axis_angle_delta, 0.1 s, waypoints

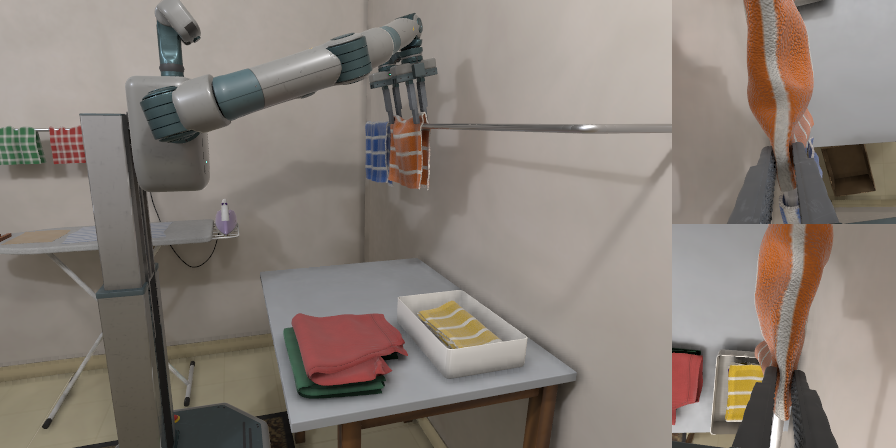R 774 -78 1401, 21 0 -98, 98 0 21, 16. L 771 121 1400, 21 0 -98, -98 -1 -21, 19. Base. Camera 219 -1282 1392, 23 94 -24, 97 -23 0

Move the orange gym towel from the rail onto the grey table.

right position: -0.2 0.0 0.6; gripper: 1.3
left position: -0.2 0.0 0.8; rotation: 0.20 -0.95 -0.23 0.1; gripper: 1.5
base: 0.0 0.0 0.0
